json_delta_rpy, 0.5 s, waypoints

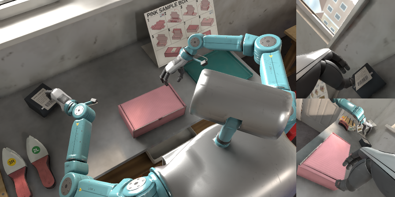R 524 -179 917, -8 5 -100, 22 98 3, 44, tips 15 17 124, 21 76 125, 4 76 125. L 692 324 935, 56 25 -79, -72 -32 -62, 24, tips 15 -27 124, 21 -66 126, 4 -66 125. Base. Camera -98 326 1931, 49 -29 -82, -51 -86 0

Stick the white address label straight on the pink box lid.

{"right": {"position": {"x": 0.3, "y": 0.1, "z": -0.1}, "thumb": {"thumb_x": -0.1, "thumb_y": -0.3, "thumb_z": 0.0}, "index": {"index_x": 0.1, "index_y": -0.5, "index_z": 0.1}, "middle": {"middle_x": 0.0, "middle_y": 0.1, "middle_z": 0.4}}, "left": {"position": {"x": 13.4, "y": 4.6, "z": -65.5}, "rotation": {"roll": 8.4, "pitch": -17.8, "yaw": -0.5}, "thumb": {"thumb_x": 0.0, "thumb_y": 0.2, "thumb_z": 0.4}, "index": {"index_x": 0.0, "index_y": 0.4, "index_z": -0.2}, "middle": {"middle_x": 0.0, "middle_y": 0.0, "middle_z": 0.4}}, "base": {"forward": 0.1, "left": 0.3, "turn_left": 0.0}}
